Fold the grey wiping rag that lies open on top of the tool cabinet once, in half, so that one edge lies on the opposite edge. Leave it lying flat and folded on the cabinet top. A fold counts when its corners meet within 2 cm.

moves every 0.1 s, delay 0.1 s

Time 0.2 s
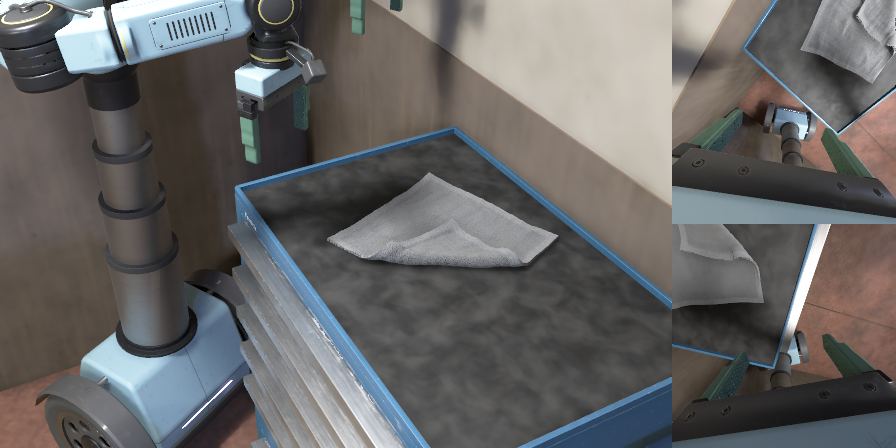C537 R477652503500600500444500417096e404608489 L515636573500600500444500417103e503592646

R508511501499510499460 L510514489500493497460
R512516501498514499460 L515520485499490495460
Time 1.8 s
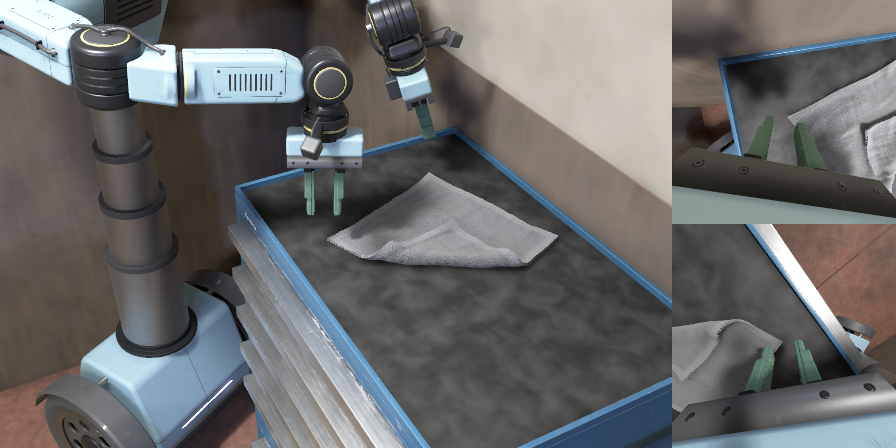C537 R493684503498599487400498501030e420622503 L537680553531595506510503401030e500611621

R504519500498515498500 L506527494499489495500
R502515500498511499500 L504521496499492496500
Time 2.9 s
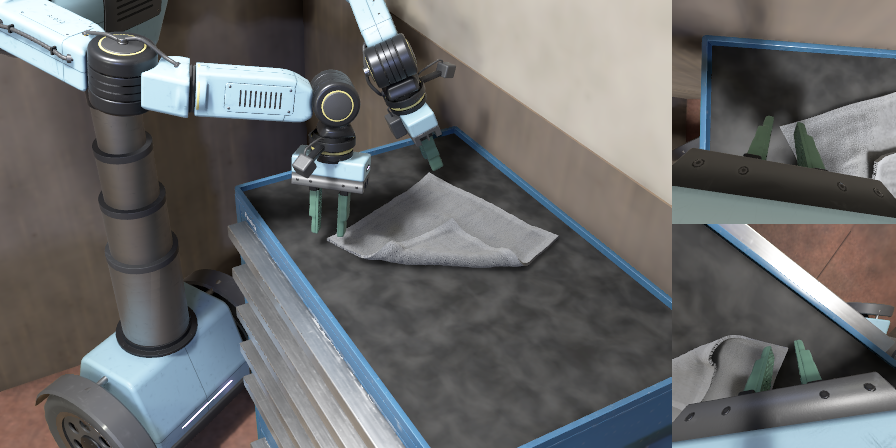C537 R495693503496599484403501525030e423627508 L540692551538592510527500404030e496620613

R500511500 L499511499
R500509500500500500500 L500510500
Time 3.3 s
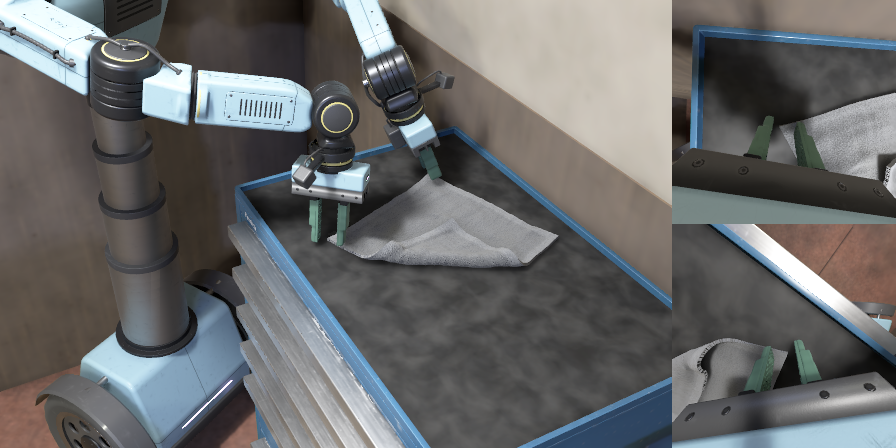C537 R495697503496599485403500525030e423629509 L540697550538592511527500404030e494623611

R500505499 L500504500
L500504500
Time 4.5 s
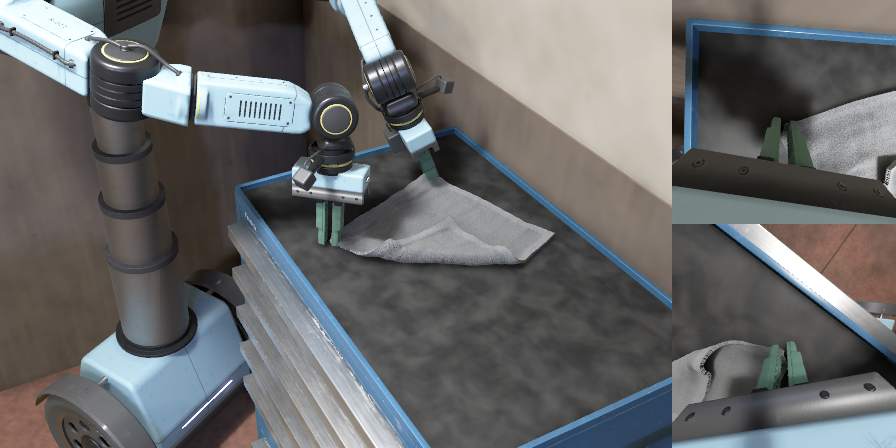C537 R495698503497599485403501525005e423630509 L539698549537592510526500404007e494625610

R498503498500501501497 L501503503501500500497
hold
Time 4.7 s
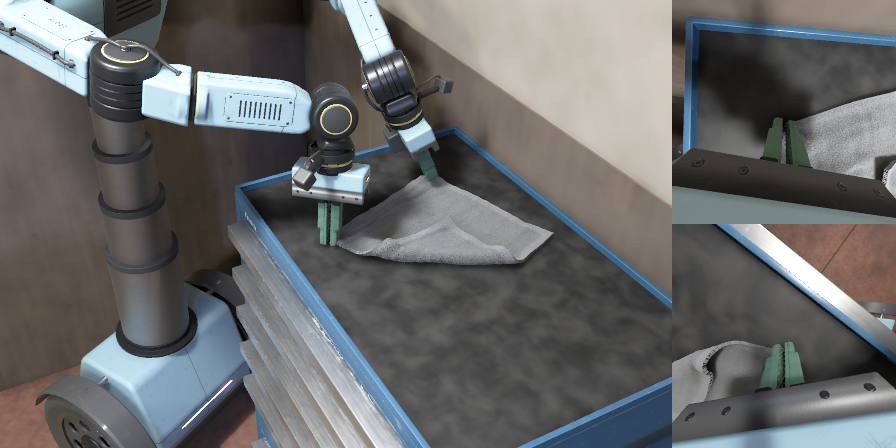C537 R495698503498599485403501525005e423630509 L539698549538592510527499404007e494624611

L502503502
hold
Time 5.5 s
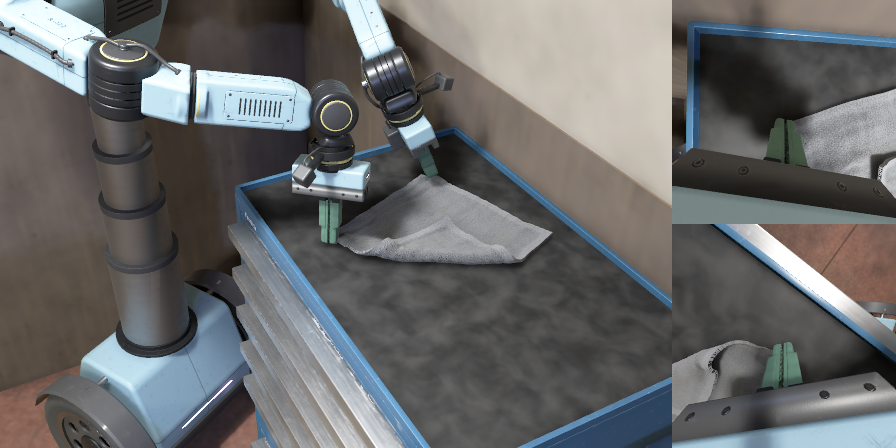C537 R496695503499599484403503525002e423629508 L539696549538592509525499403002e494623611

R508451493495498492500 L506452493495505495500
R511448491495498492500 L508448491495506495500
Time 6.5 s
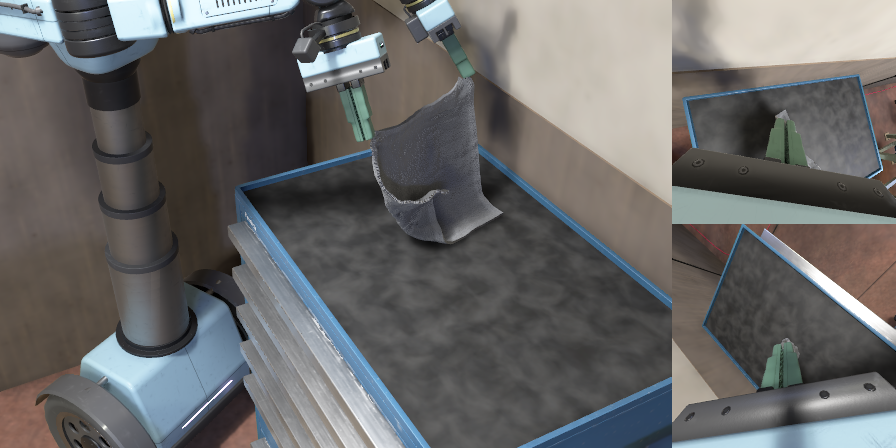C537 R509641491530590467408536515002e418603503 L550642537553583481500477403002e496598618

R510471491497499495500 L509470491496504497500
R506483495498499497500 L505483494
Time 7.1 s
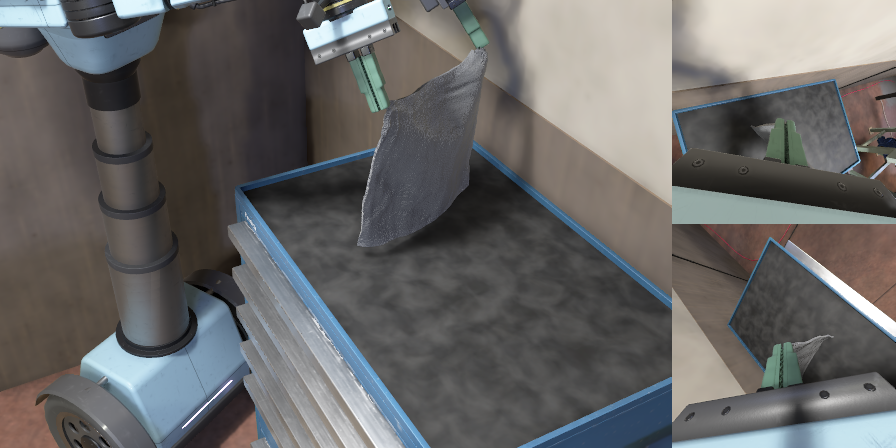C537 R513629487537586464411543512002e419597506 L553630533555580474494472404002e494594616

hold
R500501500
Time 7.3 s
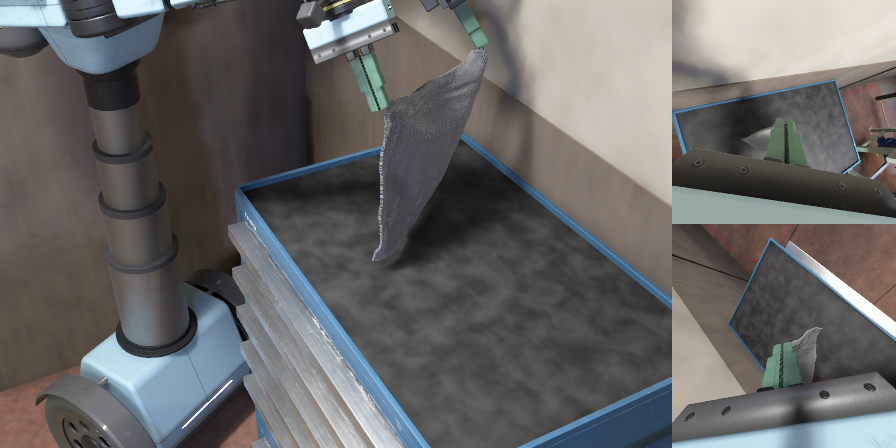C537 R513629487537586464411543511002e419597506 L553630533555580474494472404002e494594616

hold
hold
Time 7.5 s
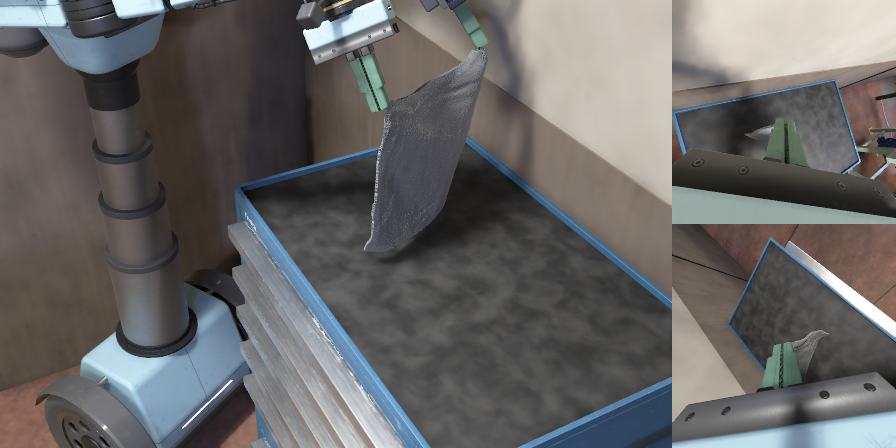C537 R513629487537586464411543512002e419597506 L553630533555580474494472404002e494594616

hold
hold
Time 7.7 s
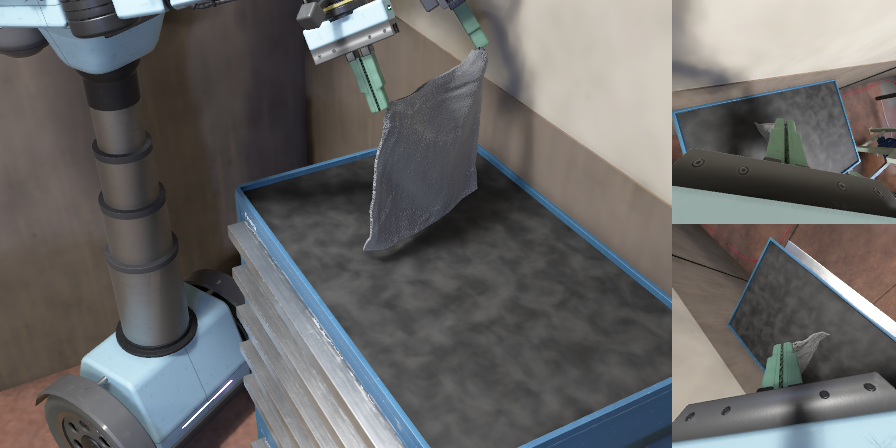C537 R513629487537586464411543512002e419598506 L553630533555580474494472404002e494594616

hold
hold
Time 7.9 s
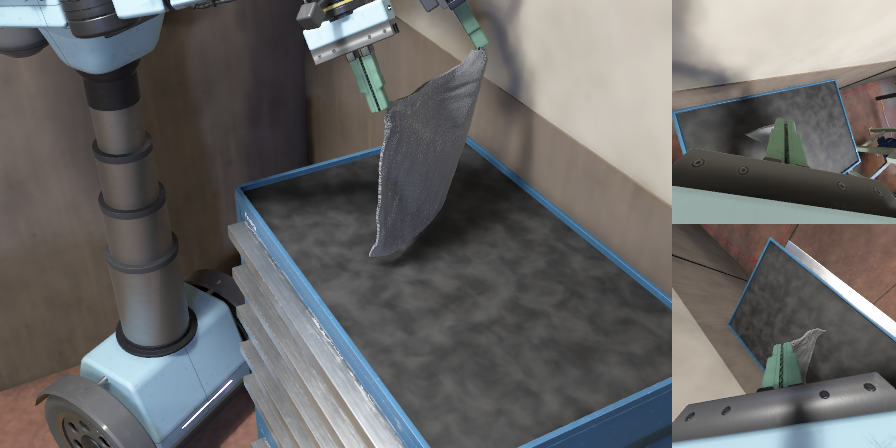C537 R513629487537586464411543512002e419598506 L553630533555580474494472404002e494594616

hold
hold
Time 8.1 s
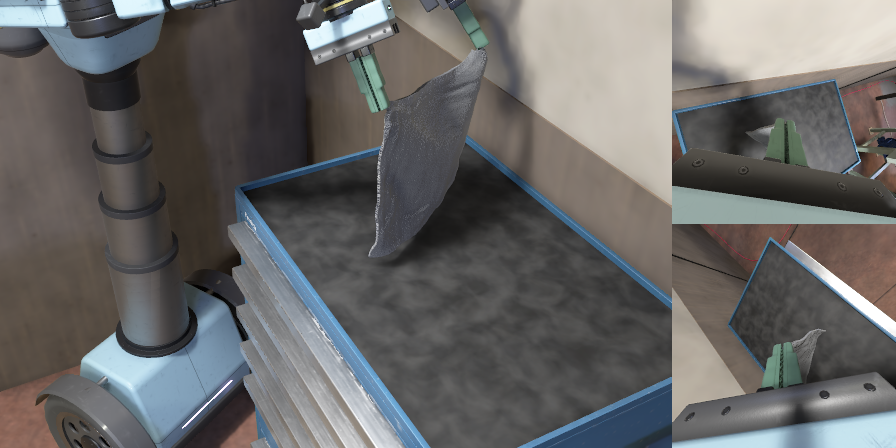C537 R513629487537586464411543512002e419598506 L553630533555580474494472404002e494594616

hold
hold
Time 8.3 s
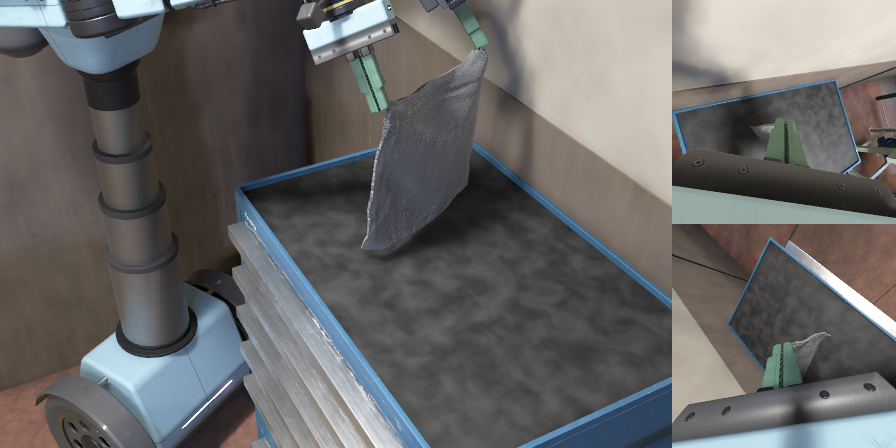C537 R513629487537586464411543512002e419598506 L553630533555580474494472404002e494594616

hold
hold
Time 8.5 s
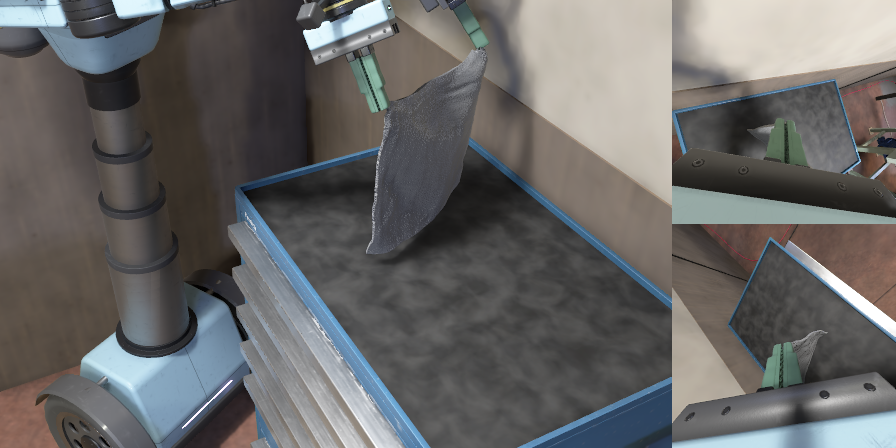C537 R513629487537586464411543512002e419598506 L553630533555580474494472404002e494594616

hold
hold
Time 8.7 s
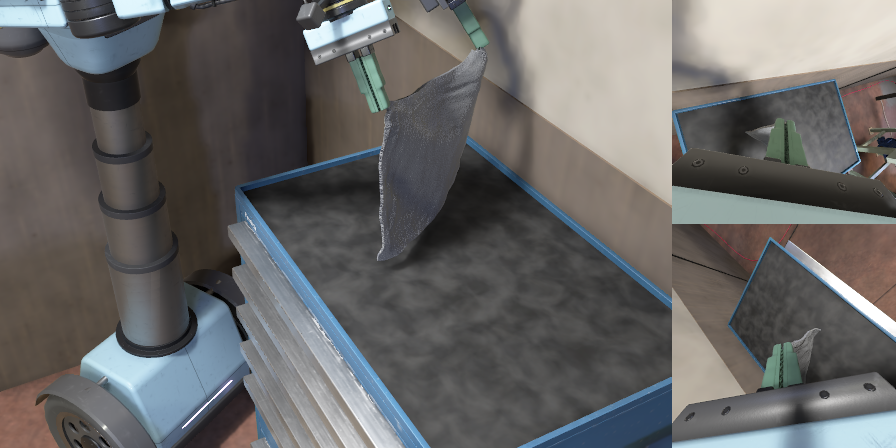C537 R513629487537586464411543512002e419598506 L553630533555580474494472404002e494594616

hold
hold
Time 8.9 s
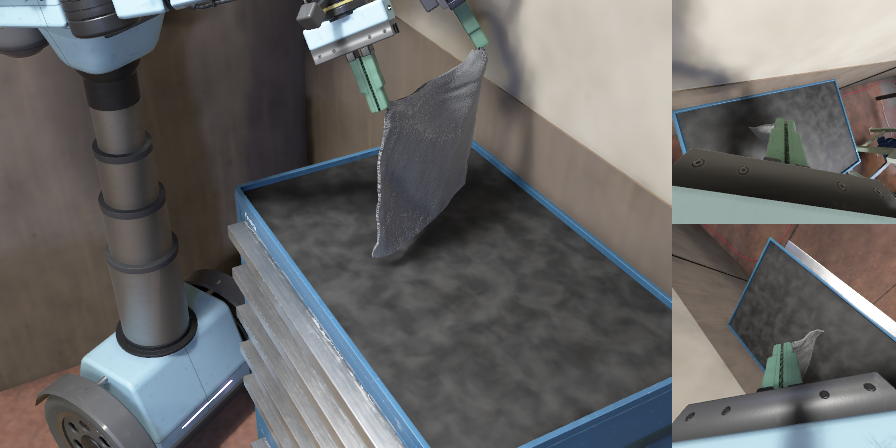C537 R513629487537586464411543512002e419598506 L553630533555580474494472404002e494594616

hold
hold
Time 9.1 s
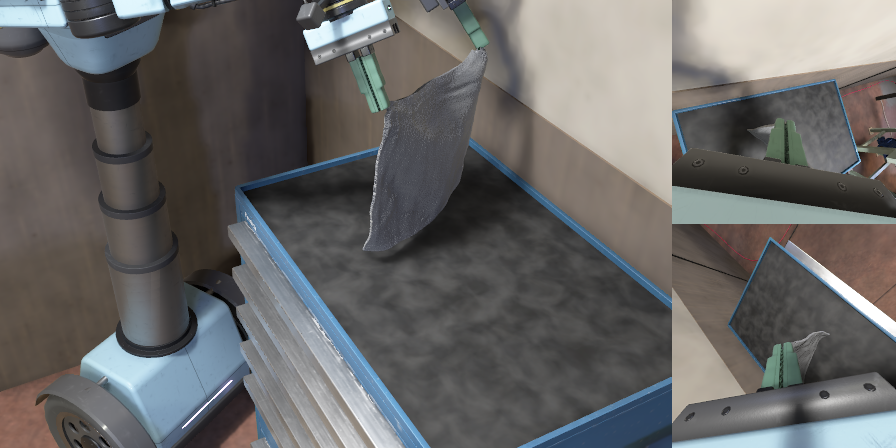C537 R513629487537586464411543512002e419598506 L553630533555580474494472404002e494594616

hold
hold
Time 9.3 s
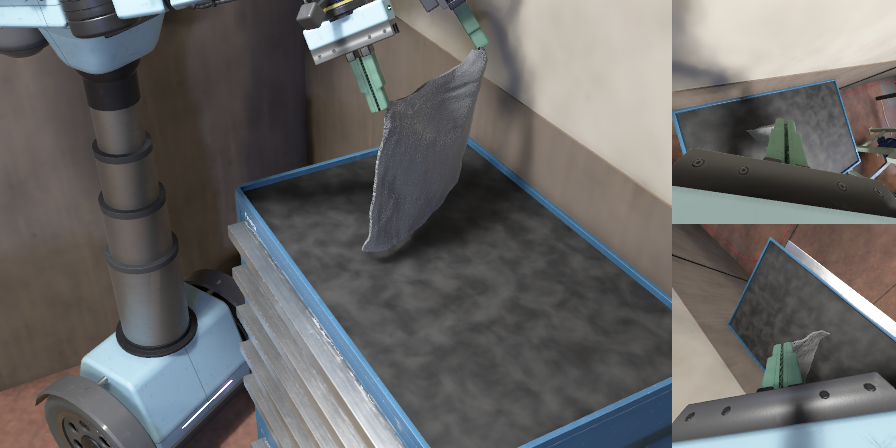C537 R513629487537586464411543512002e419598506 L553630533555580474494472404002e494594616

hold
hold
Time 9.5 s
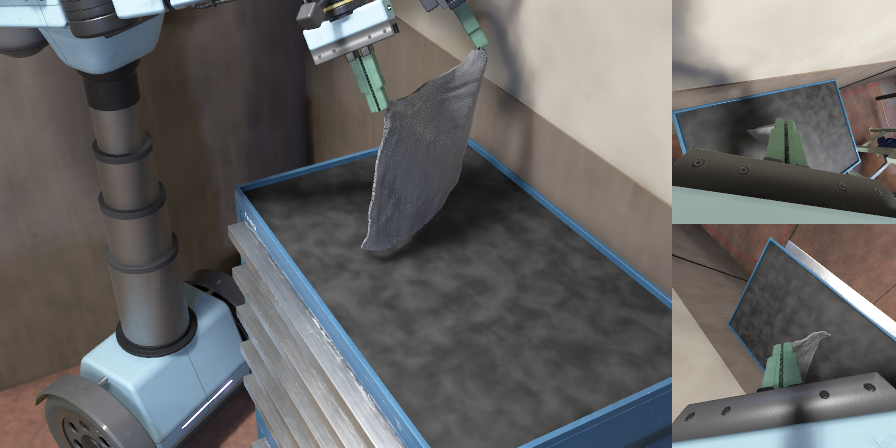C537 R513629487537586464411543512002e419598506 L553630533555580474494472404002e494594616

hold
hold
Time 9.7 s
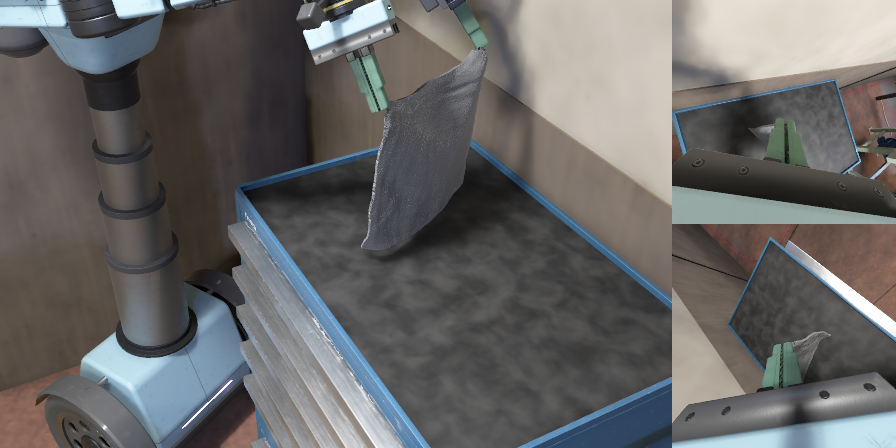C537 R513629487537586464411543512002e419598506 L553630533555580474494472404002e494594616

hold
hold
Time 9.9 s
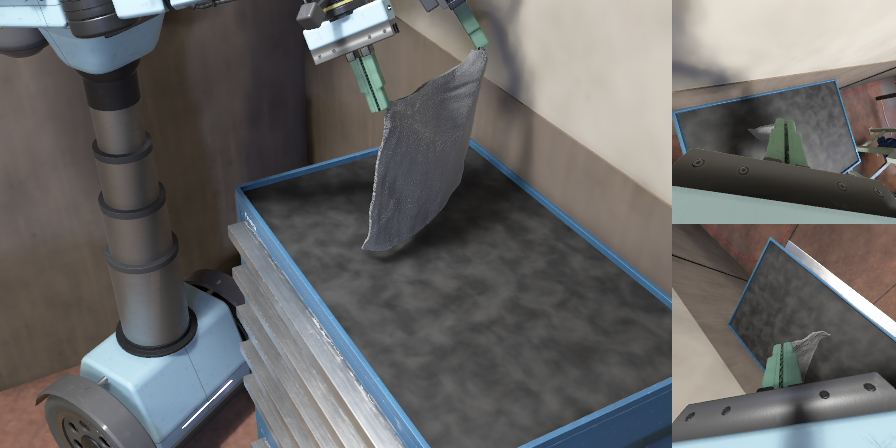C537 R513629487537586464411543512002e419598506 L553630533555580474494472404002e494594616

hold
hold
R496505503501501500500 L496506503501500501500
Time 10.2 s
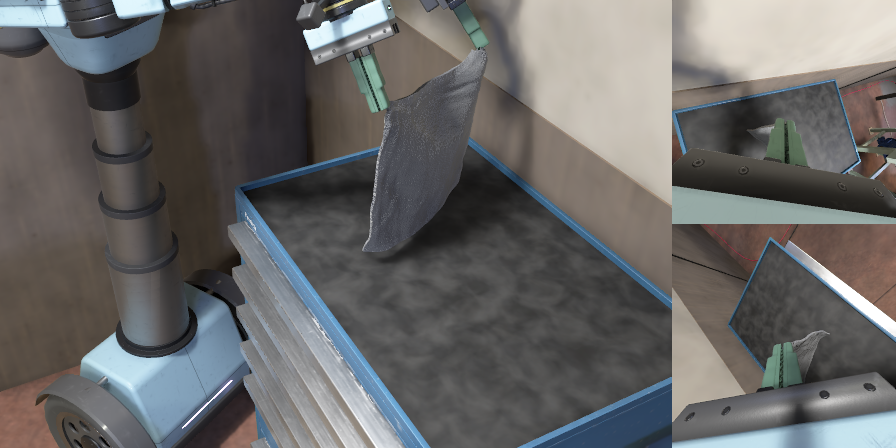C537 R513629487537586464411543512002e419598506 L553630533555580474494472404002e494594616

R490511508503503500500 L490511507502500503500
R481513514504504500500 L482513514503500506500
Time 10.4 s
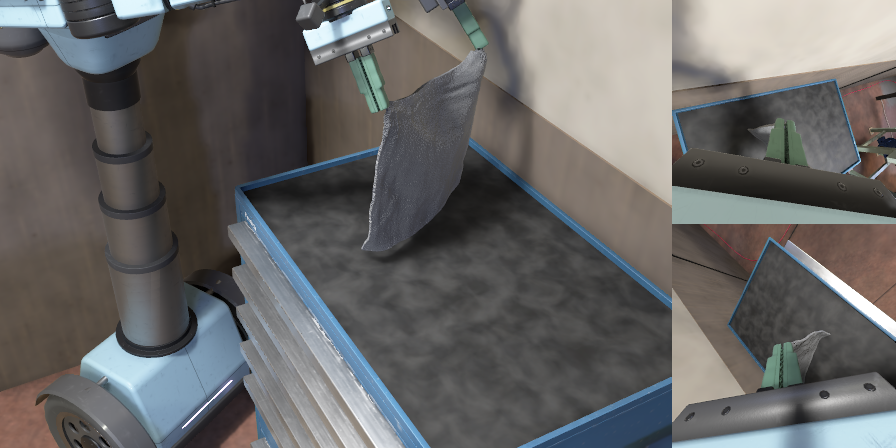C537 R512630488536586464411543512002e419598505 L552631534554580474495473404002e494594617

R473512519505505500500 L475512519503500507500
R469511522506506501500 L470511522504499508500
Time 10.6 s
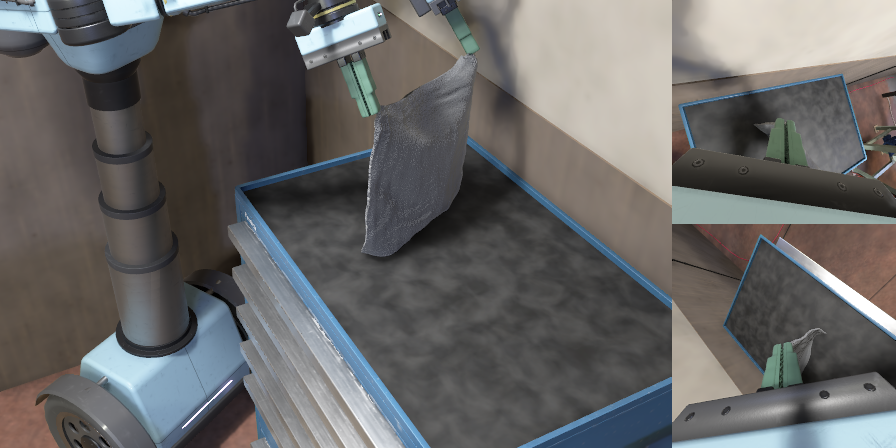C537 R509633491535587465411543516002e416599501 L549634536551583476496475403002e496594620

R470511523506506501500 L469511522504499508500
R471514522506506501500 L471514521504500508500
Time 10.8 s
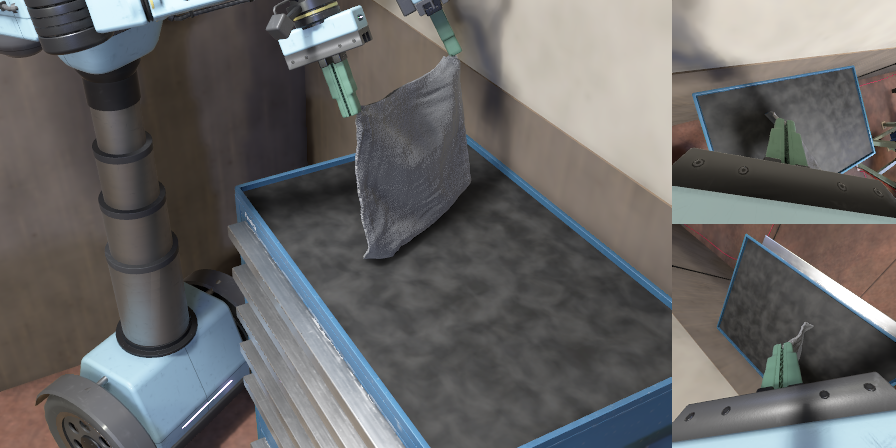C537 R502636496534588467412542522002e411599497 L542636541546586479498477403002e498594625

R473517521507506501500 L474517521504500508500
R475521521507506501500 L475522520504500509500
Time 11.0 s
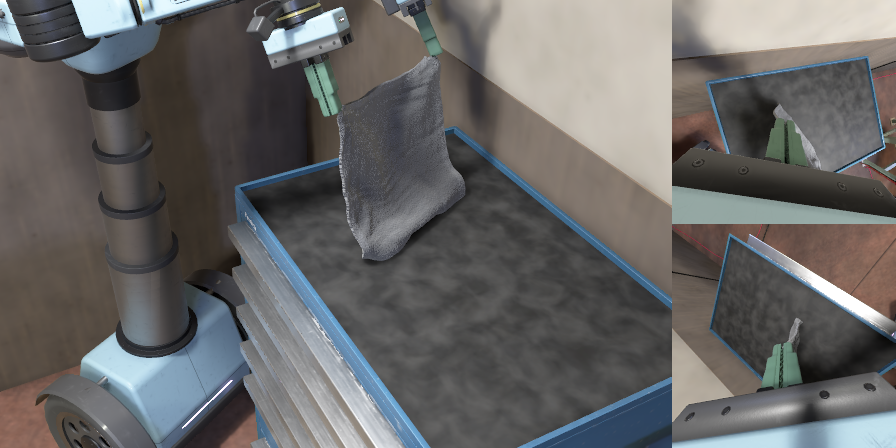C537 R497638499532589469413541526002e407601493 L537638545543588481499479402002e500594630

R476524520506506501500 L477525519504499509500
R478527518506506501500 L479527518504499509500
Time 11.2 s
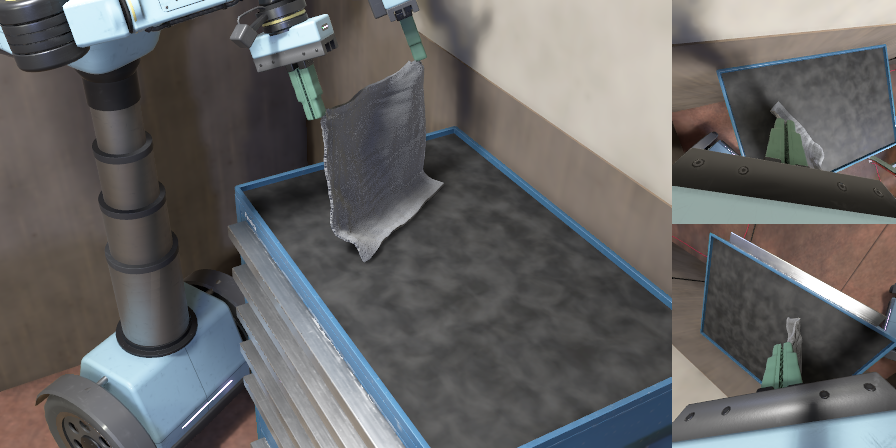C537 R490643505530591473414538534002e404603491 L530644551536592484500483401002e501595634

R480530516506505501500 L481530517504500508500e504507509
R483532515506505501500 L483532514504500508500e504511506
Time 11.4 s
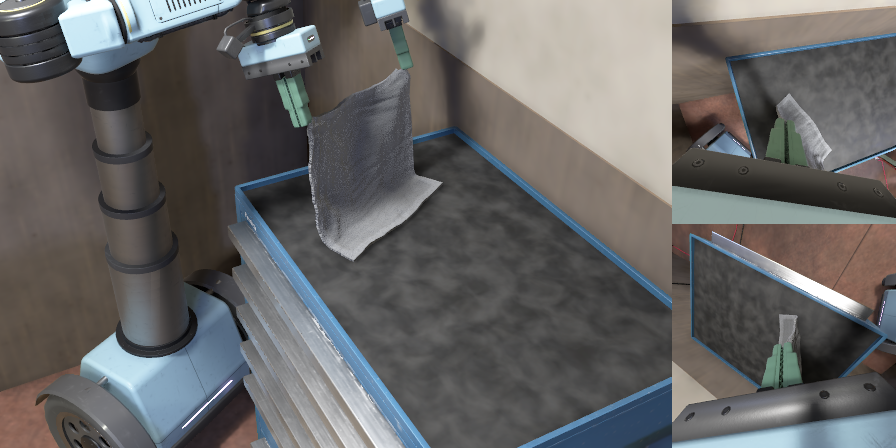C537 R485649509529593476415536539002e402606489 L526650555530595487502486401002e503597637

R484533513506506501500 L485533512504499508500e504514504
R487534511506506501500 L487534510504499508500
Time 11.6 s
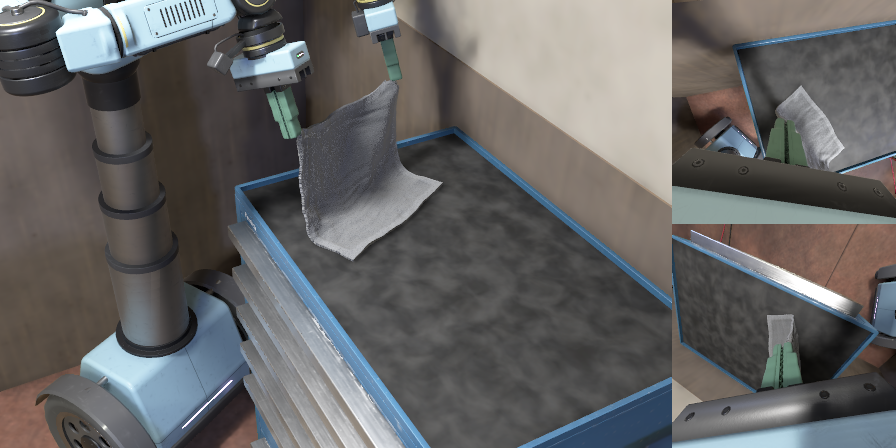C537 R481656513527594479417534544002e401609487 L522657558524596490503489401002e503599638

R490532508505505501500 L491532508504500507500
R494522505503503500500 L495522505503500505500
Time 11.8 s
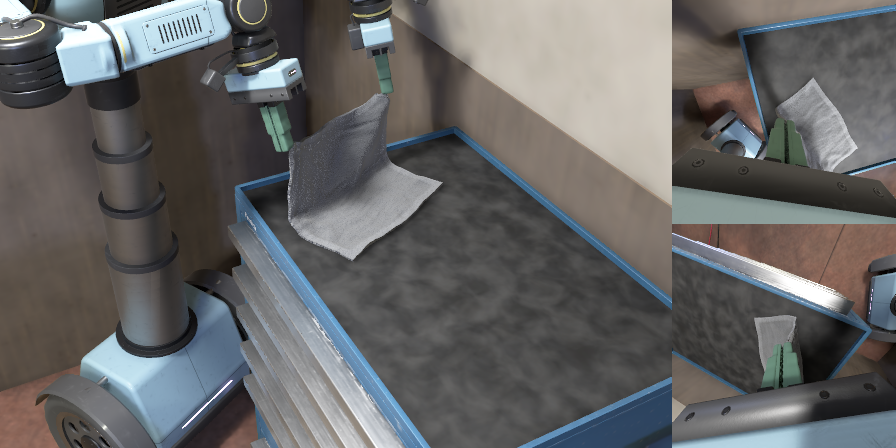C537 R478663515526595482419531549002e399613486 L519664561518598493504492400002e504602639

R498511502502502500500 L498512502
R499504501 L499504501501500501500
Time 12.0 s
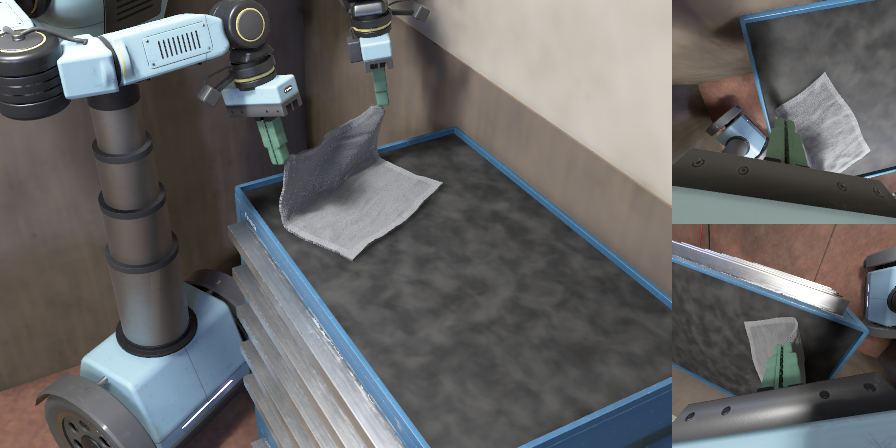C537 R476669516525595484420530552002e399616486 L518670562514599496505495400002e505605638

hold
hold
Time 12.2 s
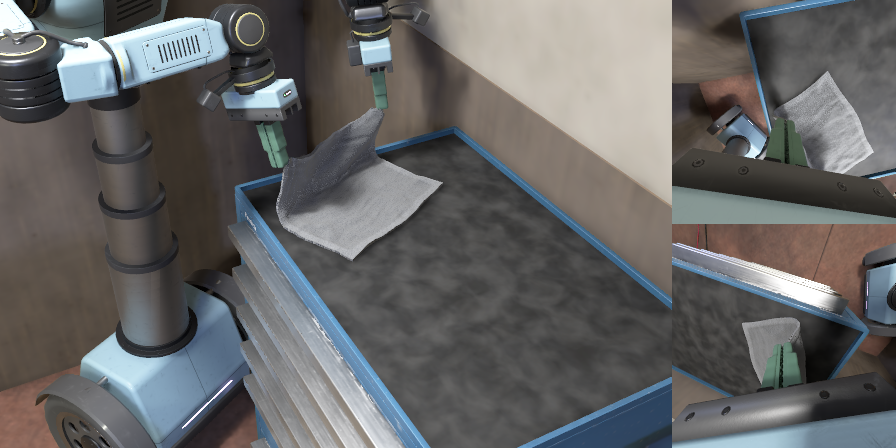C537 R476670517525596484421529553002e399617486 L517671562514599496505496400002e505606638

hold
hold
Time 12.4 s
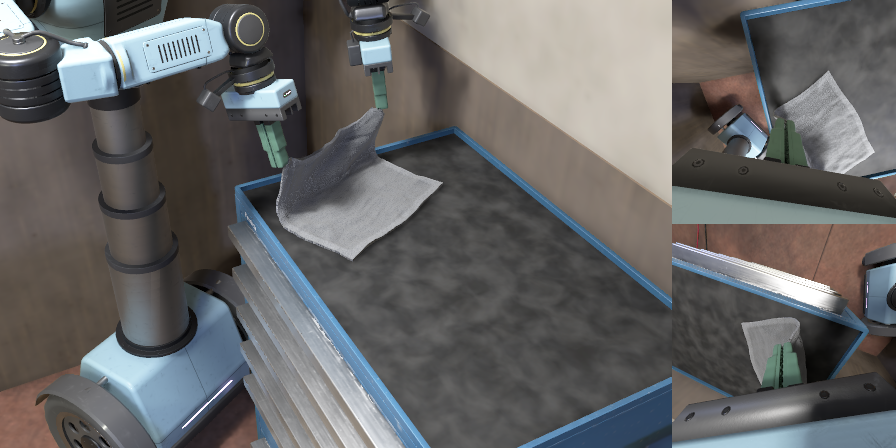C537 R476670517525596484421529553002e399617486 L517671562514599497505496400002e505606638

hold
hold
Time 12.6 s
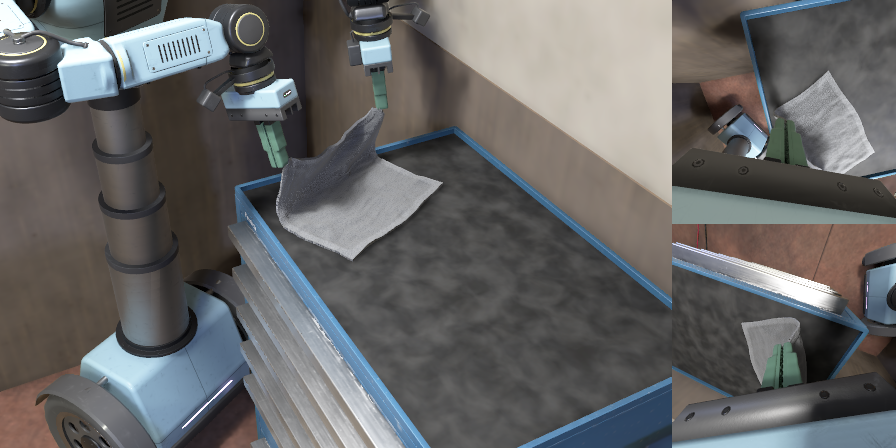C537 R476670517525596484420529553002e399617486 L517671562514599497505496400002e505606638

hold
hold
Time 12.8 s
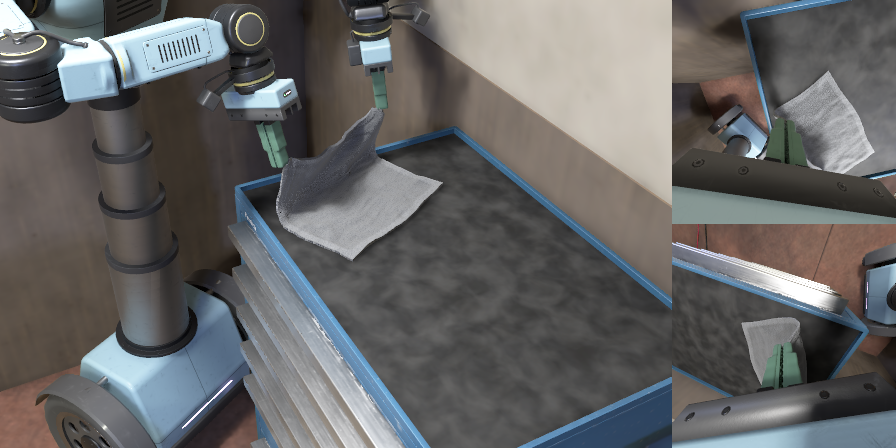C537 R476670517525596484420529553002e399617486 L517671562514599497505496400002e505606638

hold
R506501495500500501500 L506501495499498499500
R514503489499499502500 L512503490499497498500
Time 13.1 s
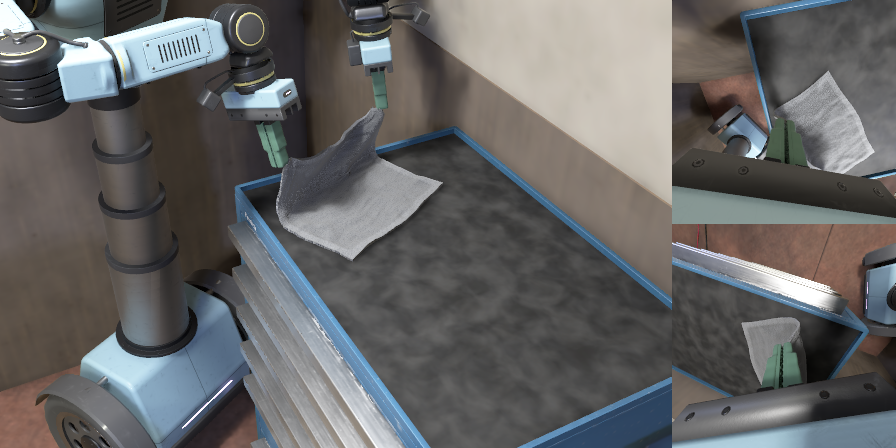C537 R476670517525596484420529553002e399617486 L517671562514599496505496400002e505606638

R522507482499498504500 L519507484499495496500
R527510477498498505500 L525510479498493495500
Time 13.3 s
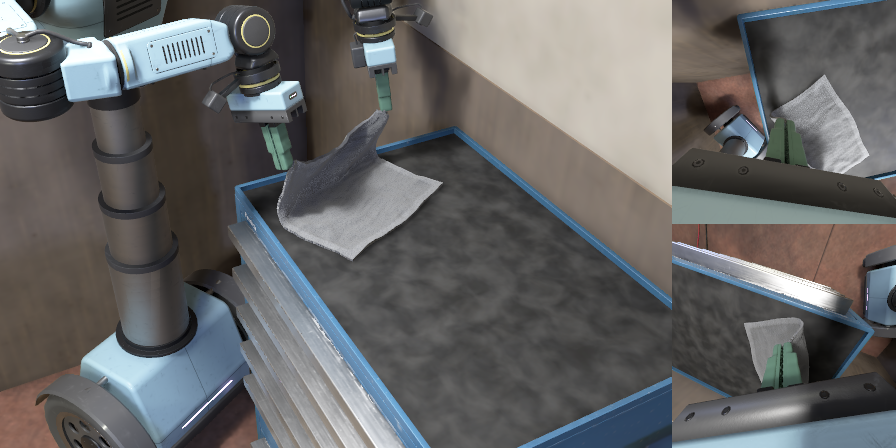C537 R478670515524596484420529553002e400617487 L519671561515599496507495400002e504606636

R528513477498498506500 L526513478498492495500
R527517478498497506500 L524517480498492495500
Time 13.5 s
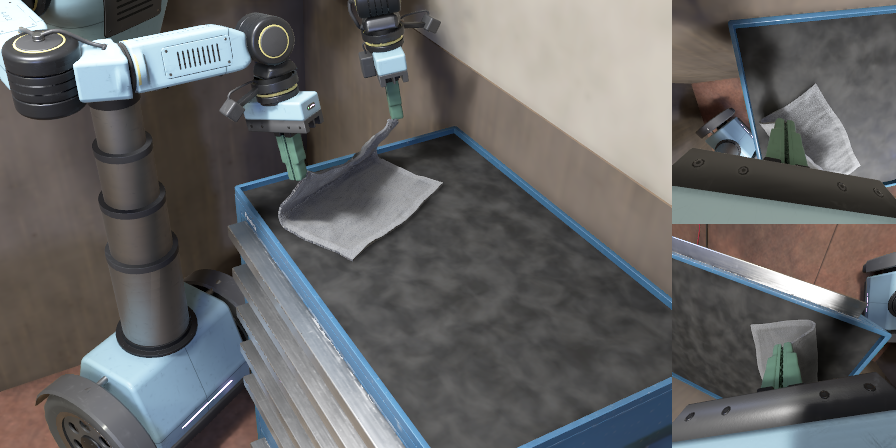C537 R483672511520597484418526551002e405617489 L524673557518598496510494401002e503608631

R525521479498497505500 L523521481498492494500
R523524481498497505500 L521524483498493494500
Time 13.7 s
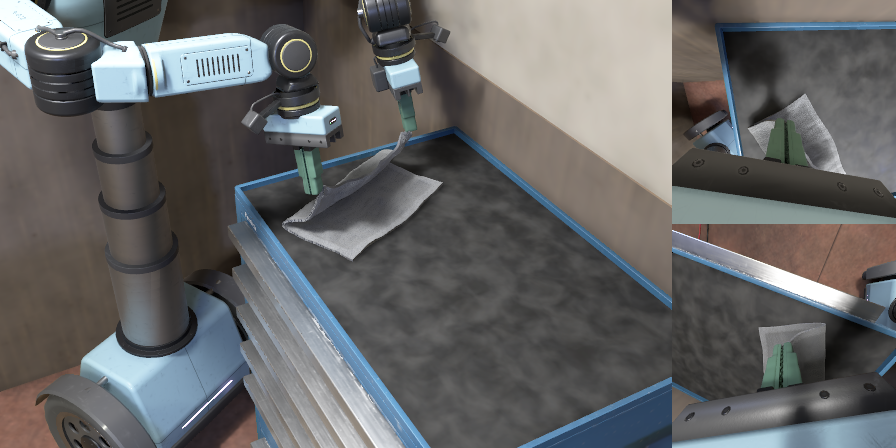C537 R491676504515597482415522549002e410619494 L530677551523597495518491402002e502611625

R519525484498498505500 L516525486498493495500
R515524488498498504500 L512523490498494496500
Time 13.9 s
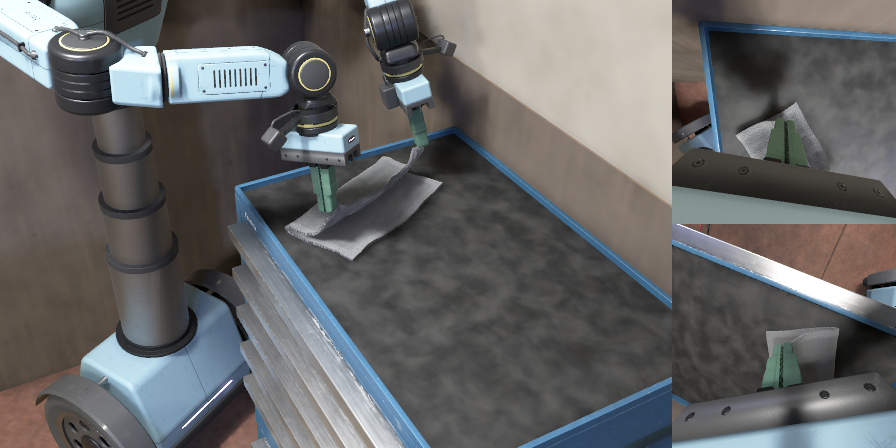C537 R496681500511598482413519547002e416621499 L535683547527596495523489403002e499615620

R510520492 L508519494498495496500
R505514496499499502500 L505513497499497497500
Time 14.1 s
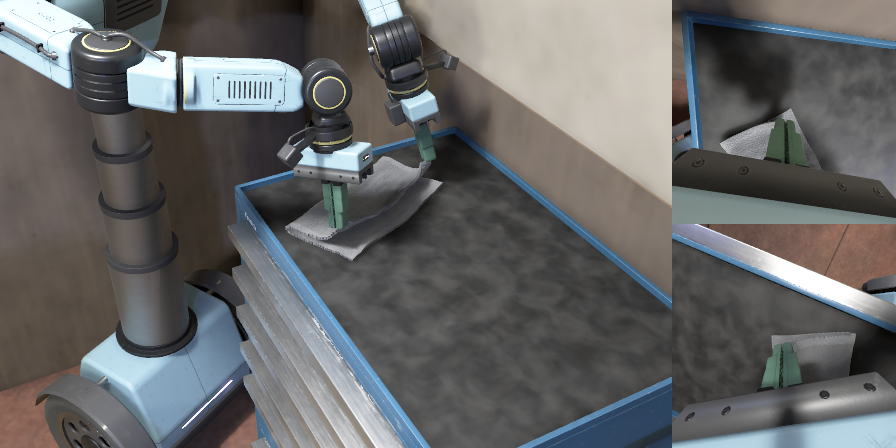C537 R499685498509598481413517546002e420624504 L537687545529596496526488404002e497618616

R502508498 L502508498
R501504499500499501528 L501504499499499499528
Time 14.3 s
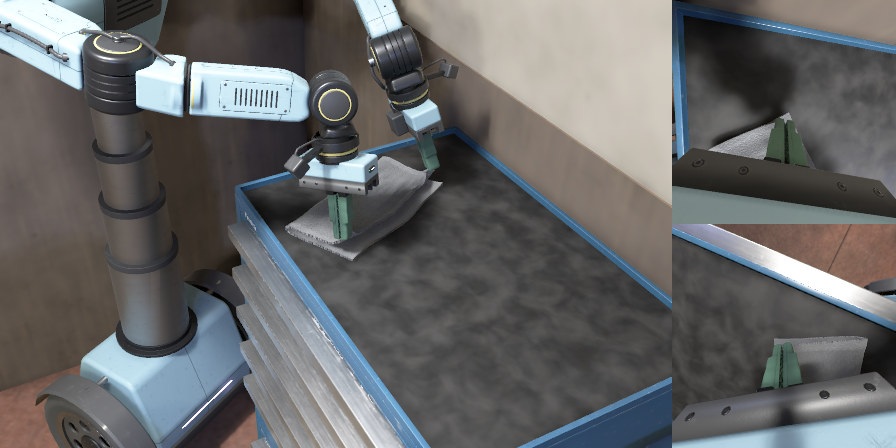C537 R501690496507598480412515544002e422626507 L539691544532595496529486405002e497620615

L500502500
R500501500500500500500
